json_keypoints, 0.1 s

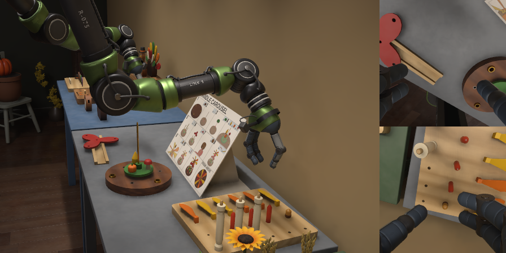R 498 -533 235, 7 -8 -99, 13 99 -7, 33, tips 0 -26 145, 12 25 147, -12 25 147. L 665 190 249, -13 -3 -99, 5 -100 3, 75, tips 0 47 145, 12 -46 147, -12 -45 147. Base. Camera -458 -1070 685, 72 61 -32, 65 -76 3
{"right": {"points": [489.5, -523.3, 354.3, 494.9, -559.7, 237.0, 501.7, -506.8, 233.1], "thumb": [0.0, -25.8, 145.2], "index": [11.5, 24.8, 146.7], "middle": [-11.5, 24.7, 146.6]}, "left": {"points": [679.8, 193.9, 368.2, 667.1, 142.4, 250.5, 662.1, 237.4, 247.9], "thumb": [0.0, 46.8, 145.4], "index": [11.5, -45.8, 146.8], "middle": [-11.5, -45.3, 146.6]}, "base": [0.0, 0.0, 0.000]}

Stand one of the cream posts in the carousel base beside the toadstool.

{"right": {"points": [451.2, -550.4, 326.9, 449.7, -579.6, 207.4, 458.5, -526.7, 206.4], "thumb": [0.0, -25.9, 145.2], "index": [11.5, 24.9, 146.6], "middle": [-11.5, 24.0, 146.6]}, "left": {"points": [679.7, 193.9, 368.3, 667.0, 142.0, 250.7, 662.0, 237.6, 248.1], "thumb": [0.0, 47.5, 145.4]}, "base": [0.1, 0.1, 0.000]}
